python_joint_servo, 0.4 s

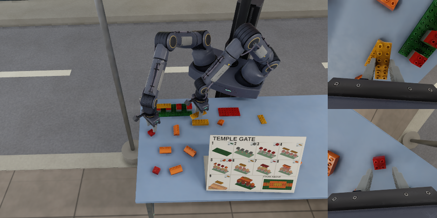R joints 2 61 -3 66 -21 55 31, 606 -232 52, -1 0 -100, -38 -93 0, 46. L joints -40 55 -11 100 -14 37 10, 409 -32 77, 0 1 -100, -58 -82 0, 31. Torso joints 516. Base. Camera 1269 245 1185, -55 -33 -77, -49 87 -2
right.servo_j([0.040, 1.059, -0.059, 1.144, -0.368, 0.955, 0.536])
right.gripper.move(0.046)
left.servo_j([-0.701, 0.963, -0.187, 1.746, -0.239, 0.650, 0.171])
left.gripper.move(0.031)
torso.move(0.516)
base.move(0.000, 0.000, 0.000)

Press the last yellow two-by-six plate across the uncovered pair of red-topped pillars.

right.servo_j([0.043, 1.091, -0.048, 1.086, -0.375, 0.974, 0.493])
left.servo_j([-0.795, 1.052, -0.081, 1.632, -0.283, 0.723, 0.079])
left.gripper.move(0.000)
